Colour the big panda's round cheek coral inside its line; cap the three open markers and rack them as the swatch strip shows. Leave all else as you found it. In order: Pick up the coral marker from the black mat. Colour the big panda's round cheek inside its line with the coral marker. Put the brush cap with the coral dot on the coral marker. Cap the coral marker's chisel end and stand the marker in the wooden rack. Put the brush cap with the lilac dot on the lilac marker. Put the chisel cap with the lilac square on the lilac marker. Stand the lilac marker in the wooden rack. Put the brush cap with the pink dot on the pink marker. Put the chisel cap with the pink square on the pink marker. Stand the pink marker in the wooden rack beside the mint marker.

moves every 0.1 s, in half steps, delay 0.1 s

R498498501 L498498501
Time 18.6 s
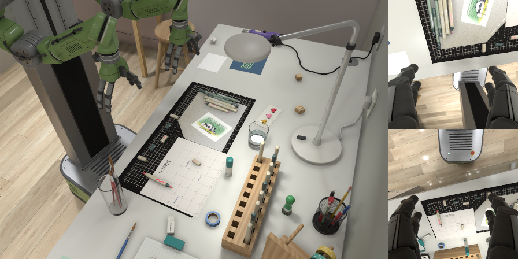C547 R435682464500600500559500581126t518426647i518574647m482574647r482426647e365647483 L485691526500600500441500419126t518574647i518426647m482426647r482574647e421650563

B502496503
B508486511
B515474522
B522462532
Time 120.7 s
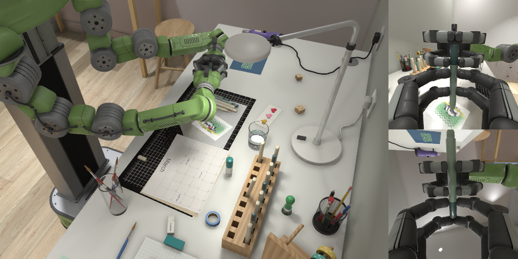C547 R512678504514501599401501514010t518487630i518513631m482507630r482493630e427690441 L511692499486500401401501514006t518511629i518489628m482489628r482511630e446681542

Rt500495499i500505499m500507500r500493500
Rt500490502i500509500m500512501r500488501
Rt500494501i500507501
R497498497t500498501i500503501
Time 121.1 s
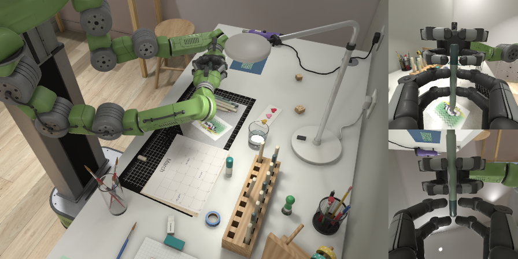C547 R512678504514501599401501514023t518480631i518519630m482515630r482485630e427690441 L511692499486500401401500514006t518511629i518489628m482489628r482511630e446681542

R496498491
R493498477
R491500463t500502500i500498500r500501500
R486504454494500500500t500501500r500501500
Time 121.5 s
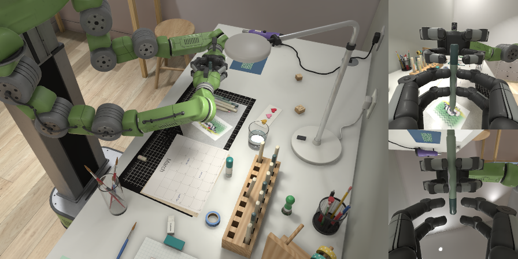C547 R511678501514501599401501514025t518480631i518520631m482519631r482480631e426690439 L511692499486500401401500514006t518511629i518489628m482489628r482511630e446681542

R480512450486500503500i500499500
R468528459470500510500
R457544474456502518500
R450554484444504521500
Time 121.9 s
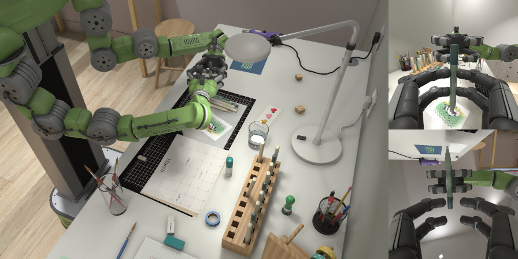C547 R506683491514518597401497515022t518481631i518519631m482519631r482481630e421691436 L511692499486500401401500514006t518511629i518489628m482489628r482511630e446681542

R447562487438504523500
R446566490436506522500
R444568490434508523500
R444566490433510521500
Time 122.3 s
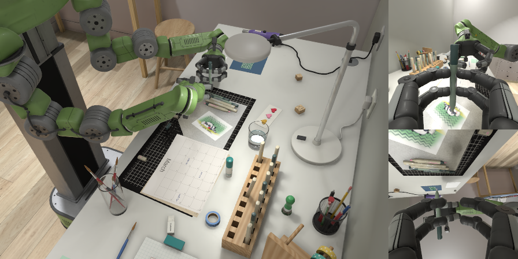C547 R495699488512561578403489523022t518481631i518519631m482519631r482481630e415690441 L511692499486500401401500514006t518511629i518489628m482489628r482511630e446681542

R445568492432510519500
R446568494432512519500
R445570492433514517500
R442572491437512515500
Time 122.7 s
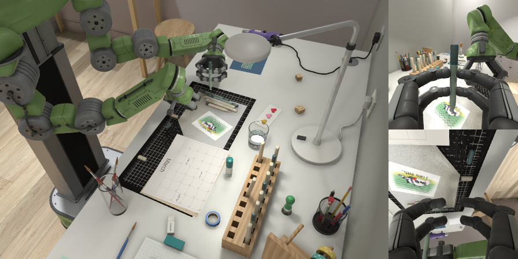C547 R483715485506592538408491538022t518481631i518519631m482519631r482481630e409688449 L511692499486500401401500514006t518511629i518489628m482489628r482511630e446681542

R443572493444510512500e468498533 Le502502499
R451564492460508508500
R460548493476506504500
R476530495488502503500
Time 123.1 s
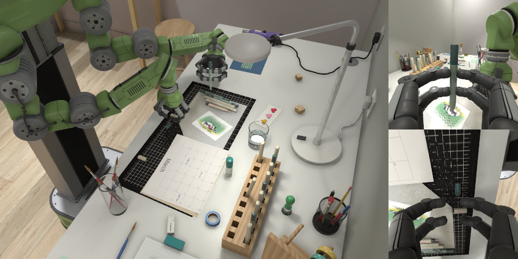C547 R472730482501600503411499547022t518481631i518519631m482520631r482481630e402690454 L511692499486500401401500514006t518511629i518489628m482489628r482511630e446682542

R490510497 Li499519487m499519488r499479485
R496502502
hold
R497498499
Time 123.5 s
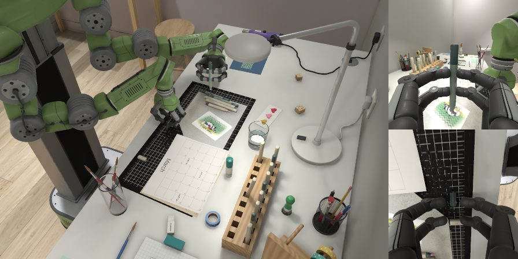C547 R470732482500600500412500547022t518481631i518519631m482520631r482481630e401691454 L511692499486500401401500514006t518511629i518489628m482489628r482511629e446682542

hold
hold
hold
R498504501
R499510503
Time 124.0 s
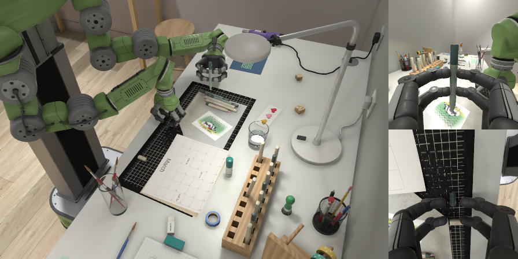C547 R470732482500600500412500547022t518481631i518519631m482520631r482481630e401691454 L511692499486500401401500514006t518511629i518489628m482489628r482511629e446682542

R501516502
R501520502
R498522501
R497520499
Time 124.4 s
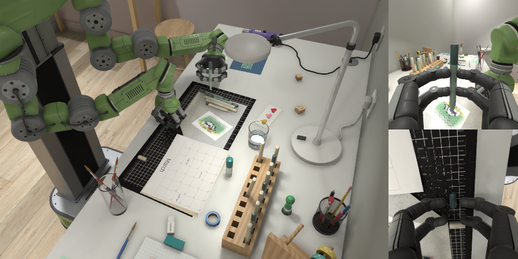C547 R471736482500600500412500547022t518481631i518519631m482520631r482481630e401694454 L511692499486500401401500514006t518511629i518489628m482489628r482511629e446682542

R497514499
R497508499t500503500i500497500m500497500r500503500
R497504499t500505500i500495500m500495500r500505500
Ri500495500m500495500
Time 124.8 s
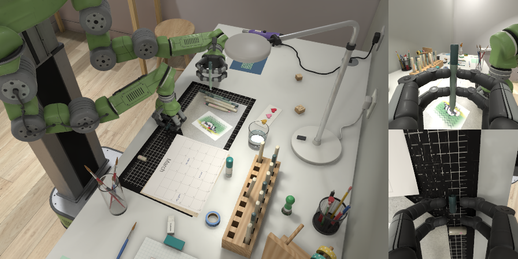C547 R470739482500600500412500547020t518482631i518518631m482518631r482482630e401695454 L511692499486500401401500514006t518511629i518489628m482489628r482511629e446682542

Rt500504500i500495500m500495500r500505500
Rt500503500i500495500m500495500r500505500
Rt500503500i500495500m500495500r500505500
Rt500498500i500500499m500495500r500505500
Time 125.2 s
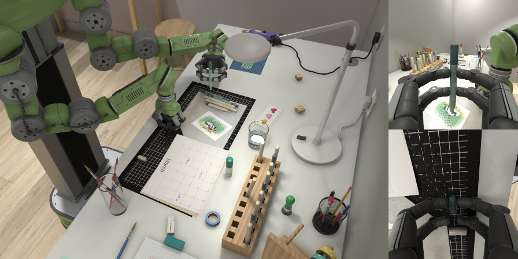C547 R470739482500600500412500547010t518487631i518513631m482512631r482488631e401695454 L511692499486500401401500514006t518511629i518489628m482489628r482511629e446682542

Ri500501500m500495500r500505500
Rm500495500r500505500
Rm500495500r500505500
Rm500495500r500505500
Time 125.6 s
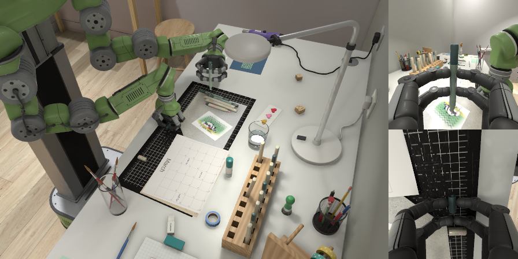C547 R470739482500600500412500547012t518485630i518513630m482507631r482493631e401695454 L511692499486500401401500514006t518511629i518489628m482489628r482511629e446682542

Rm500495500r500505500
Rm500494499r500506499
Rt500502500i500499500m500498499r500502499
Rt500507498i500493497m500492495r500508495
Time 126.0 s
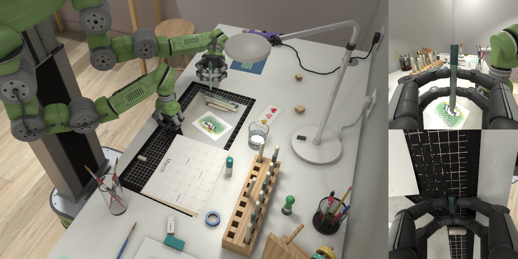C547 R470739482500600500412500547012t518485631i518513631m482506632r482494632e401695454 L511692499486500401401500514006t518511629i518489628m482489628r482511629e446682542

Rt500504500i500498500m500496499r500504499 Lt501488493i499519487m499519488r499479485
Rt500503499i500498499m500496498r500504498 Li499519487m499519488r499479485
Rt500506497i500491496m500489494r500511494 Li499519487m499519488r499479485
R497502499t500510494i500485491m500483489r500516489 Li499519487m499519488r499479485
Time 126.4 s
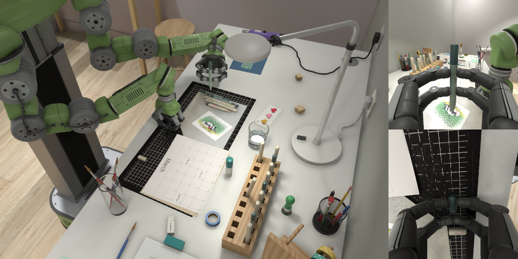C547 R470739482500600500412500547009t518488630i518512631m482506631r482495631e401695454 L511692499486500401401500514006t519511629i518489628m482489628r482511629e446682542

R497500499t500511493i500483489m500482487r500518487
R497494499i500484490m500482487
R499484498
R500476500502502499500
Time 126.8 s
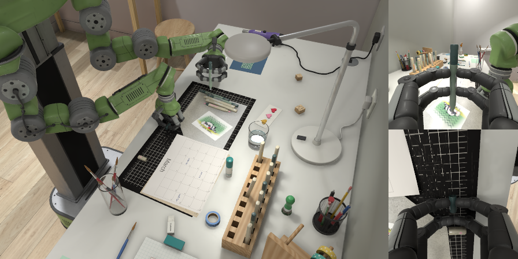C547 R471738482500600500412500547006t518489629i518511630m482506631r482495631e401694454 L511692499486500401401500514006t519511629i518489628m482489628r482511629e446682542

R505474507510512503500
R515478511516526508500
R533486512530546516500
R552490511541564522500
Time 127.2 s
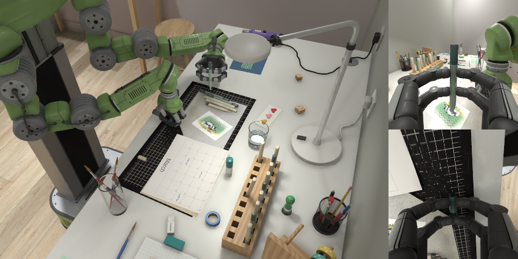C547 R474734485495599514423487563006t518489629i518511630m482506631r482495631e406689453 L511692499486500401401501514006t519511629i518489628m482489628r482511629e446682542

R570480502547576526500
R582464490550582527500
R588448477552582531500
R588438466553580534500
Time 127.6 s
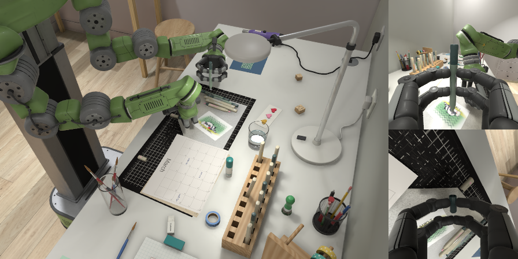C547 R492726484493585552476448582006t518489629i518511630m482506631r482495631e419681445 L511692499486500401401500514006t519511629i518489628m482489628r482511629e446682542

R585434461553578539500e550482447
R578436464555572544500e546498449 Le503496501
R566446475556564553500
R553456487559558560500
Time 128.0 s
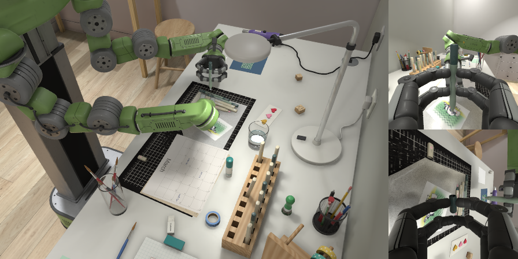C547 R509713478505557582538423551006t518489629i518511630m482506631r482495631e429677435 L511692499486500401401501514006t519511629i518489628m482489628r482511629e446681542

R536478509560550568500
R521500530558540573500
R503526555557530580500
R490544571554524584500
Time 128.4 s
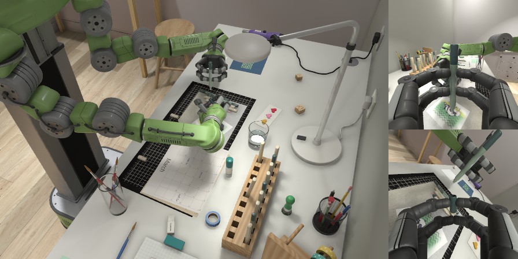C547 R515711485510522597586449502006t518489629i518511630m482506631r482495631e434678433 L511692499486500401401500514006t519511629i518489628m482489628r482511629e446681542

R483546574546516576500
R479542569536510561500
R483522554522506538500
R493502540510504520500
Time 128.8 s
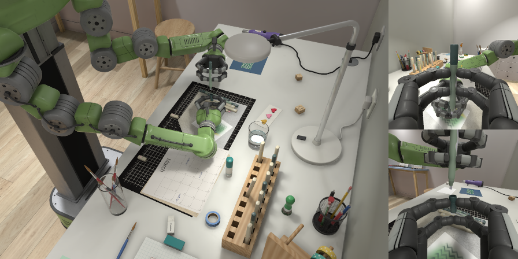C547 R512719500514501599599495486006t518489629i518511630m482506631r482495631e433686439 L511692499486500401401500514006t519511629i518489628m482489628r482511629e446681542

R497490525
R497488514
R496490506
R498494501
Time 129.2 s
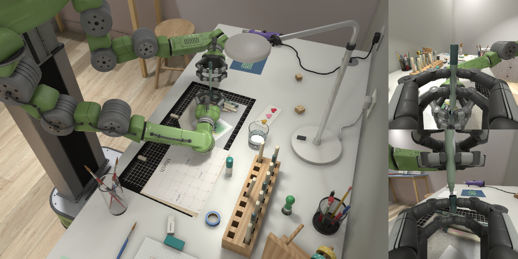C547 R512717504515500599599499485006t518489629i518511630m482506631r482495631e432686441 L511692499486500401401500514006t519511629i518489629m482489628r482511629e446681542

hold
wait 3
R496498500
hold
hold
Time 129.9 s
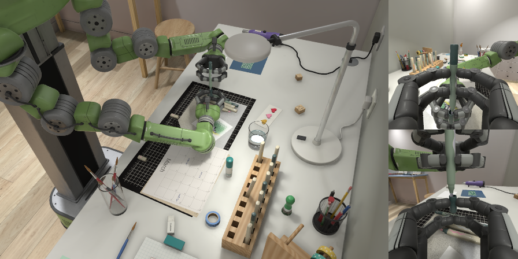C547 R512717504515500599599498485006t518489629i518511630m482506631r482495631e432686441 L511692499486500401401500514006t519511629i518489629m482489628r482511629e446681542

hold
R496500500504500500500t500514492i500479486m500477482r500523482e502510499
R496502500507498501500t500514491i500478485m500476481r500525481
R494502500507498501500i500477484m500475480r500525480
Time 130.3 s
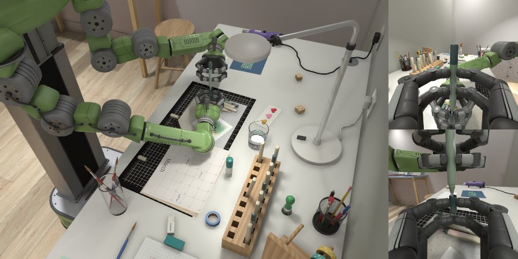C547 R512718504514497599599500486005t518490629i518511630m482506631r482495631e432687441 L511692499486500401401500514006t519511629i518489629m482489628r482511629e446682542

R496498500507500501500t500514491
R496494500
R496482500502500499500
R496478500
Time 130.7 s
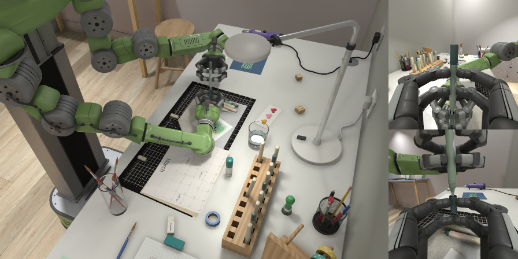C547 R512716504514494599599501486005t518490629i518511630m482506631r482495631e432688442 L511692499486500401401500514006t519511629i518489629m482489628r482511629e446682542

R497480499
R497478499
R497476497
R497476497 Lm500519489r500478484
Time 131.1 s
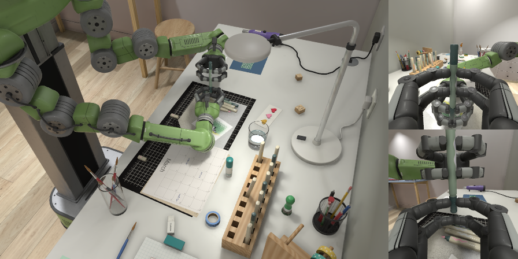C547 R512712504514494599599501486005t518490629i518511630m482506631r482495631e431687441 L511692499486500401401501514006t519511629i518489629m482489628r482511629e446682542

R497474499
R497470499
R497472499
R499476498
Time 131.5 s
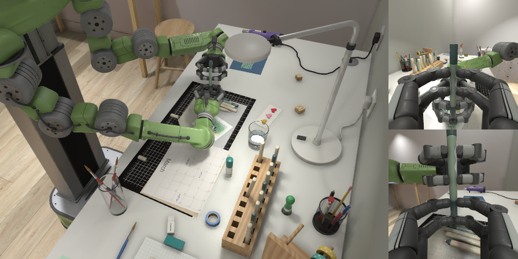C547 R511708504514494599599501486005t518490629i518512630m482506631r482495631e429686441 L511691499486500401401501514006t519511629i518489629m482489629r482511629e446681542

hold
hold
hold
R497480499t500510493i500481488m500479485r500521485
R497476499t500508496i500485491m500483489r500517489e496504500
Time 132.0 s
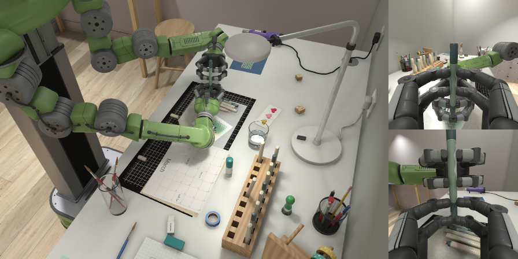C547 R511708504514494599599502486005t518490630i518512630m482506631r482495631e429686441 L511691499486500401401501514006t519511629i518489629m482489629r482511629e445681542

Rt500506496i500488493m500485491r500514491 Lt499488492m500520487r500479486
R500480500t501505497i500490494m500488492r500512492
Rt501504498i500491496m500489494r500511494
R500482500t500503498i500492496m500490494r500510494
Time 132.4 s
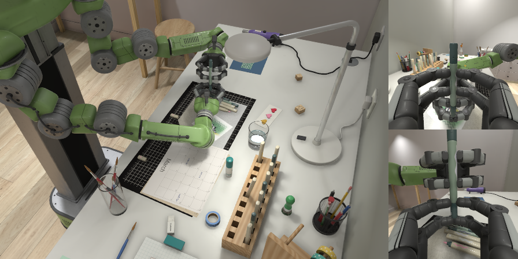C547 R511707504514494599599502486006t518490630i518512630m482506632r482495632e429687441 L511691499486500401401501514006t518511629i518488629m482489629r482511629e445682542

Rt500502499m500491495r500509495
Ri500493497r500508495
R500484500i500494497m500492495
R500478500t500502499m500492496r500507496
R498474501i500494498
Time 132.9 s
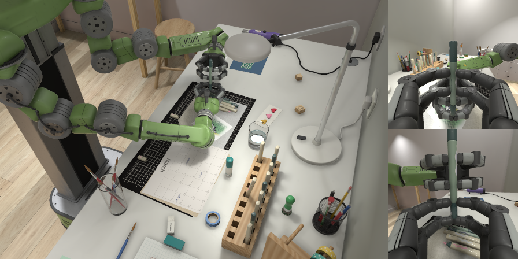C547 R511706504514494599599502486007t519490630i518513630m482506632r482495632e429687441 L511690499486500401401501514006t518511629i518488629m482489629r482511629e445682542

R498474501t500501499m500493496
hold
hold
Rt500501500i500494498
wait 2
